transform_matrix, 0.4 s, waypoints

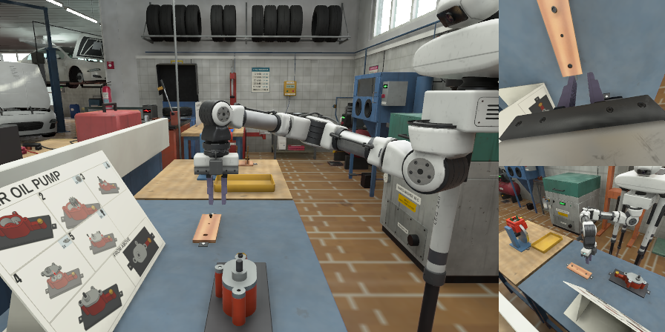R 753 -41 109, 0 1 -100, -99 -14 0, 22. Base. Camera 605 741 383, 8 -97 -23, -100 -8 0
matrix: 0.139 -0.990 -0.003 0.753 -0.990 -0.139 0.009 -0.041 -0.009 0.002 -1.000 0.109; gripper: 0.022
base: 0.000 0.000 0.000

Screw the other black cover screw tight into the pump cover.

matrix: 0.526 -0.851 -0.007 0.792 -0.851 -0.526 -0.003 -0.142 -0.002 0.008 -1.000 0.083
